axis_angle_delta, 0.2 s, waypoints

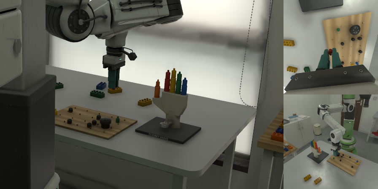R 868 -25 145, 1 0 -100, -96 29 -1, 14. Base. Camera -857 -365 651, 95 12 -29, 15 -99 6

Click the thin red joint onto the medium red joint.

position: -0.6 -4.5 3.2; rotation: -0.23 0.05 0.97 1.1; gripper: 0.0
base: 0.0 0.0 0.0
